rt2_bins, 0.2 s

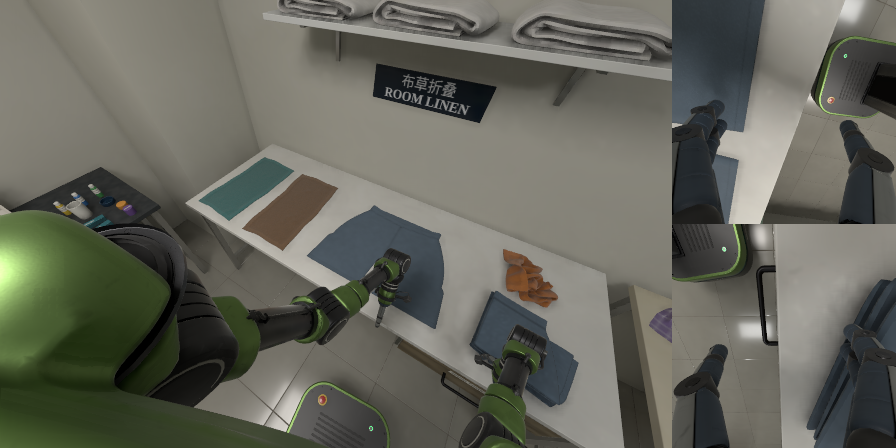R 415 -383 834, -1 -1 -100, 100 -5 -1, 126, tips 0 -73 146, 12 72 147, -12 71 147. L 495 13 869, -1 -2 -100, -100 -5 1, 126, tips 0 73 146, 12 -72 147, -12 -72 147. Base. Head 25 50. Camera 104 31 1788, 58 27 -77, 42 -91 0

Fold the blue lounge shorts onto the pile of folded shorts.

0 128 128 128 128 128 128 0 128 128 128 128 128 128 128 128 128 128 128 128 128 128 128 0 128 128 128 128 128 128 128 128 128 129 125 130 128 128
